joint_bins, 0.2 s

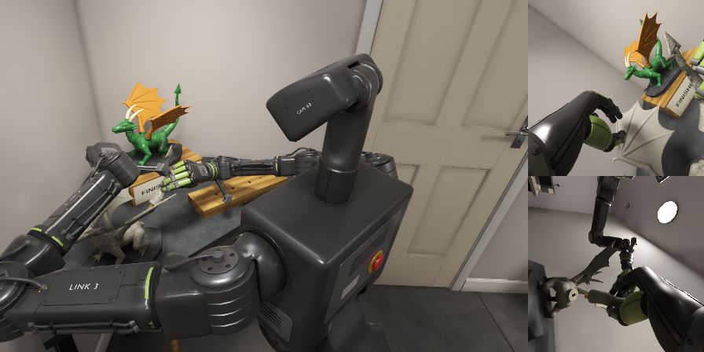R joints 61 27 -78 60 2 66 23, 548 12 160, 37 90 -21, -56 40 72, 15, tips 15 32 125, 23 63 125, 6 60 125, -11 43 56, -22 42 51. L joints 78 48 -73 115 28 -62 48, 590 152 251, 55 7 -83, -79 38 -49, 21, tips 16 -28 124, 24 -65 125, 7 -65 125, -10 -40 66, -22 -39 60. Torso joints 401. Base. Camera -201 431 771, 55 -62 -55, -71 -70 8

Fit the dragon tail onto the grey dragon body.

126 114 127 113 125 132 124 1 128 128 128 128 128 128 128 128 128 128 128 128 128 128 128 128 128 128 128 128 127 128 58 128 128 128 128 128 128 128 128 128 128 128 128 128 128 128 128 128 128 128
